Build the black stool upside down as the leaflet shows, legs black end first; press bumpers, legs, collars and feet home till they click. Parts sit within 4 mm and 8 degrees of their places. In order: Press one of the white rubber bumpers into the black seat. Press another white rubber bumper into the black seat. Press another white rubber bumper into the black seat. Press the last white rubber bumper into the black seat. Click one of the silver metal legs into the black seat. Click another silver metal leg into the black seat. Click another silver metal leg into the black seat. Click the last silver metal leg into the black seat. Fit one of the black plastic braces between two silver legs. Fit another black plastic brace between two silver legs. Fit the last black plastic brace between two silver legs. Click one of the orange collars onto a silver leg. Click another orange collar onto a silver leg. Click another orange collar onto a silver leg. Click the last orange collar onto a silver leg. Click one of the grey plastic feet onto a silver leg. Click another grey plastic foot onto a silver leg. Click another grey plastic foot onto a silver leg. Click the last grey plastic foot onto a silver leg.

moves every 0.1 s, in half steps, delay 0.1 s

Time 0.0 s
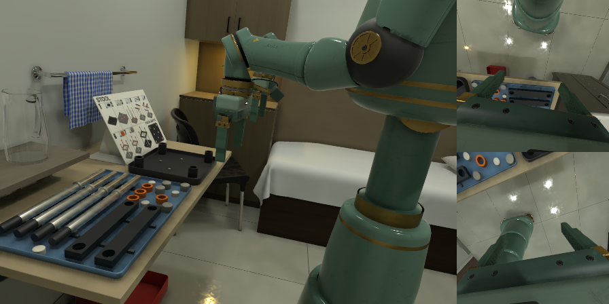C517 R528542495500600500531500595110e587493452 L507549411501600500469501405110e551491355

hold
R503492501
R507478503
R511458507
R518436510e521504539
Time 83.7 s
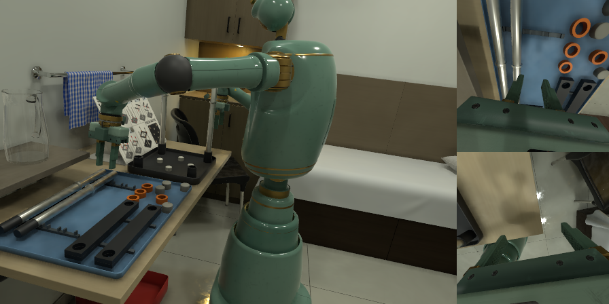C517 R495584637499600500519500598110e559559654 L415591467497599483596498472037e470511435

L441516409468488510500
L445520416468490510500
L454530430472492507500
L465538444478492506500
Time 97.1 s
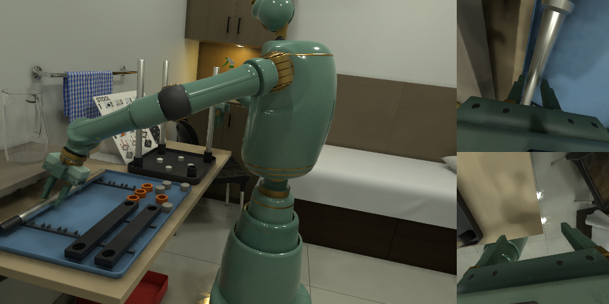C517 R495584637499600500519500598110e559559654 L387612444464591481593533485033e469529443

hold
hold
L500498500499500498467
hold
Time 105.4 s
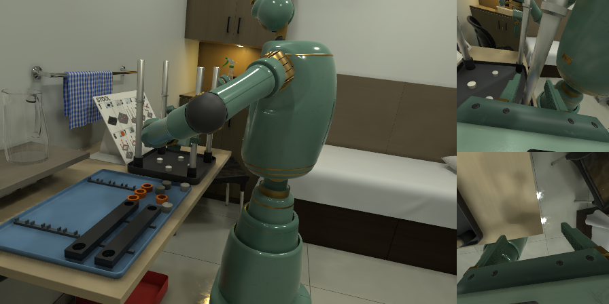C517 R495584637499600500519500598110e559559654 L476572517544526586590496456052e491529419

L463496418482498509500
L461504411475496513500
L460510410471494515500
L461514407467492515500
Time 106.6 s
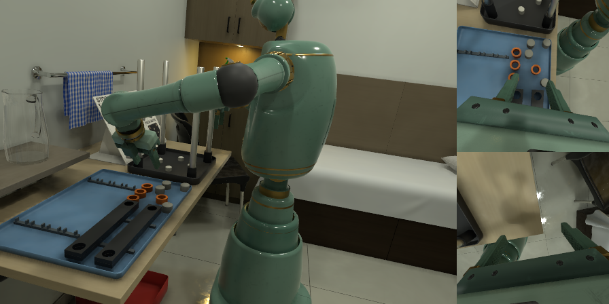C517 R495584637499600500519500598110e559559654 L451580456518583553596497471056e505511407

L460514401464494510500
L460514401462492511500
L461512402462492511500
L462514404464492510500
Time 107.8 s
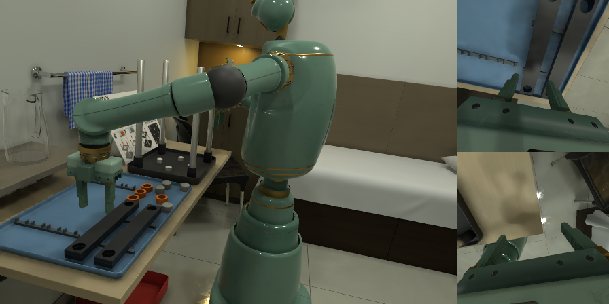C517 R495584637499600500519500598110e559559654 L434594412502600501599498484056e500513410

hold
L502508508
L503520517
L504534526
L506542529498502501500
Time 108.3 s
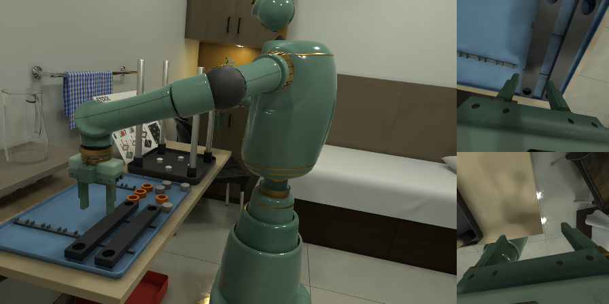C517 R495584637499600500519500598110e559559654 L434596413502600501599498484056e499513410

L505542527
L505540520
L503536510
L500530504
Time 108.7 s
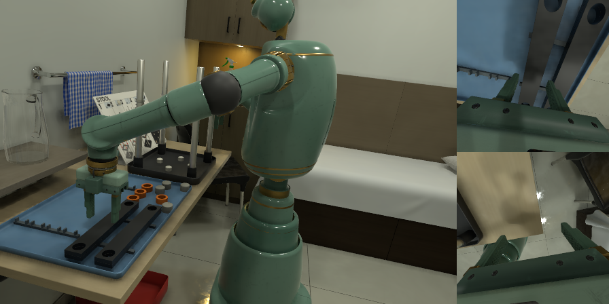C517 R495584637499600500519500598110e559559654 L435605419502600500599498483056e497517412

L501520502
L500512500
L502506499
L502502499
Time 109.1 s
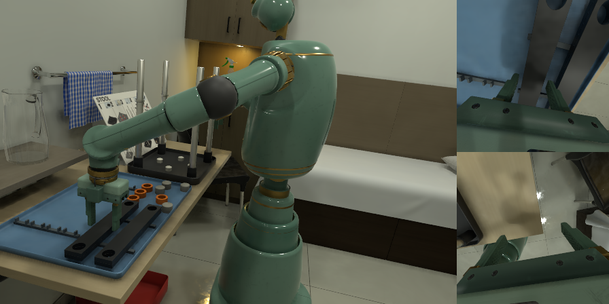C517 R495584637499600500519500598110e559559654 L435610419502600500599498483056e496519413

hold
L500500500500500500460
L500498500500500500460
L500498500500500500460
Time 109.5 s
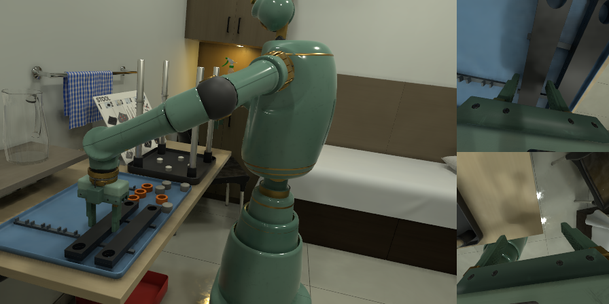C517 R495584637499600500519500598110e559559654 L435611419502600500599498483042e496519413

L500498500500500500490
L500498500500500500490
L500498500500500500490
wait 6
L502488499
L502474499
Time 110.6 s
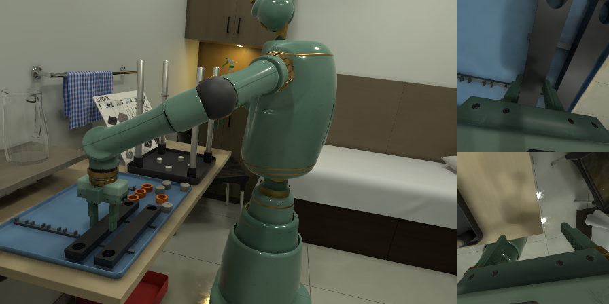C517 R495584637499600500519500598110e559559654 L435611419502600500599498483041e496519413

L499456503
L499438510
L500428523
L498424540
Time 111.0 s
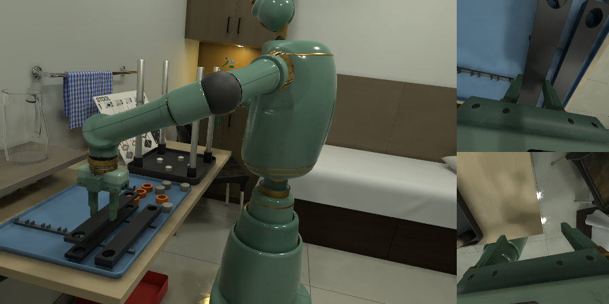C517 R495584637499600500519500598110e559559654 L435601420502600500599498483041e498515411

L496420560
L496418572500500500500
L497418576
L497418576
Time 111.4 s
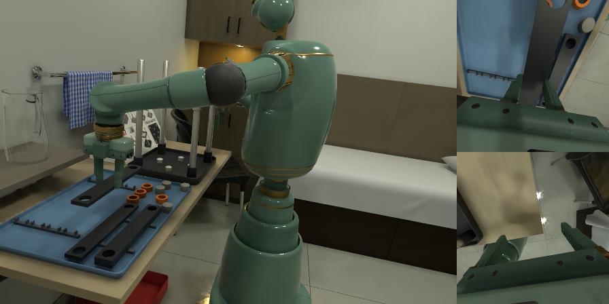C517 R495584637499600500519500598110e559559654 L434584432501600500599499483041e499511410

L498418578502500499500
L498418578
L498418578
L498418578
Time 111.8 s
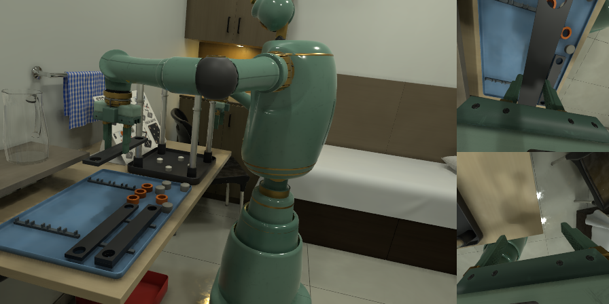C517 R495584637499600500519500598110e559559654 L433566449501600500598498483041e494508413

L498418578
L498418578
L498418578
L498418578
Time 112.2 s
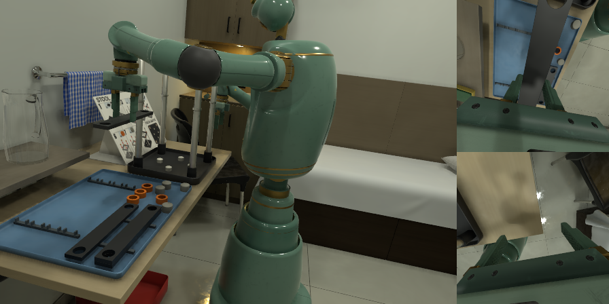C517 R495584637499600500519500598110e559559654 L432548466502600500598498483041e484504419

L498420575
L498418575
L499418577
L499418577
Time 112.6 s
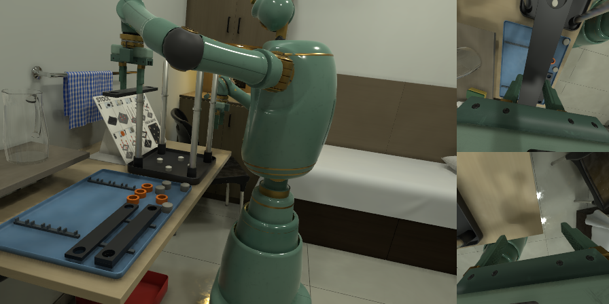C517 R495584637499600500519500598110e559559654 L431530483502600499598498483041e474495430

L499418577
L498420575
L498424575501502502500
L499428577e494438571
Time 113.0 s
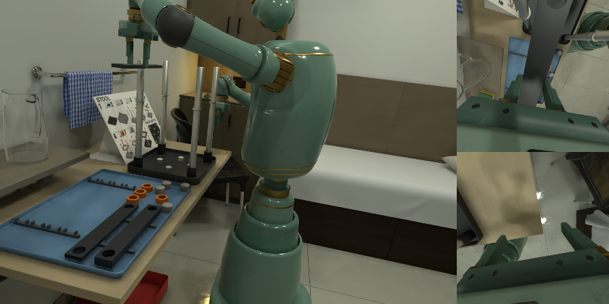C517 R495584637499600500519500598110e559559654 L430512500502600499598498483041e467482445

L499446584
L500466593
L497490600
L496506607
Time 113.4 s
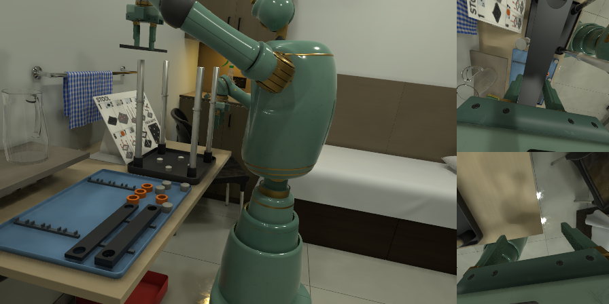C517 R495584637499600500519500598110e559559654 L429500519502600499598498482041e465471464

L496512610
L497512604
L498512594
L497512581
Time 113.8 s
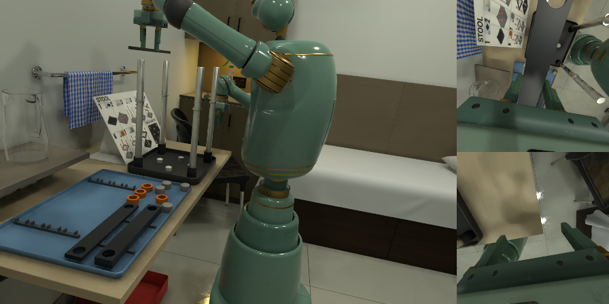C517 R495584637499600500519500598110e559559654 L427502542502600499598498482041e463470486

L496508556
L498506532
L500502512
hold
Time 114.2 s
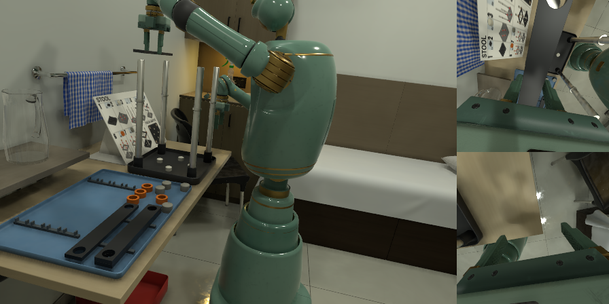C517 R495584638499600500519500598110e559559654 L427503556501600499598499482041e466471500

hold
hold
L500506500
L500514500499502498500
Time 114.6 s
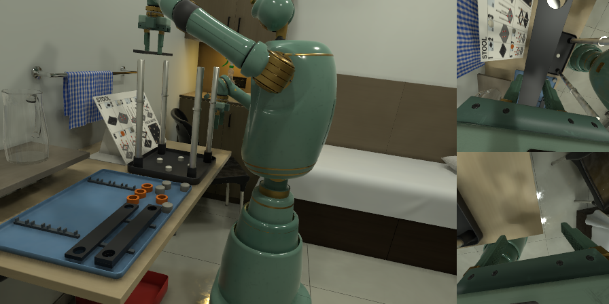C517 R495584637499600500519500598110e559559654 L427504556501600499598499482041e466471501

L502518499
L502520499e489520493
L501518497
L502514499
